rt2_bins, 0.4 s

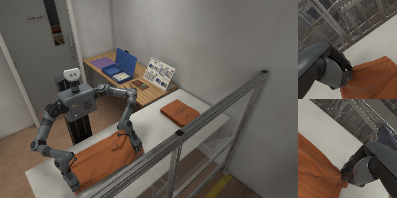R 629 -340 861, 9 1 -100, 100 0 9, 0, tips 16 40 124, 24 50 125, 6 53 126, -13 48 121. L 690 137 929, 6 1 -100, -100 -7 -6, 0, tips 18 -46 120, 25 -59 125, 6 -56 124, -13 -52 121. Base. Camera 1478 -474 2195, -58 54 -60, 67 74 2

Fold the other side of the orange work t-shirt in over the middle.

0 118 128 131 128 114 128 254 128 128 128 128 128 128 128 128 128 128 128 128 99 129 139 129 119 122 255 128 128 128 128 128 128 128 128 128 128 128 128 128 128 128
